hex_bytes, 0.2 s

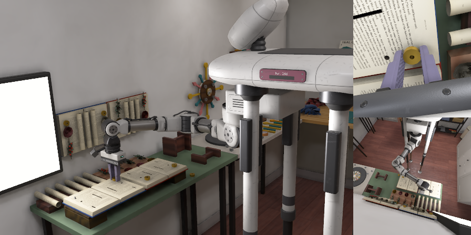R -296 637 1499, 0 100 -1, -77 0 64, 24. Base. Camera 723, -1 25 97, 100 5 0

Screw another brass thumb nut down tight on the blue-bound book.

80A7FC8028047F9890A45800800800
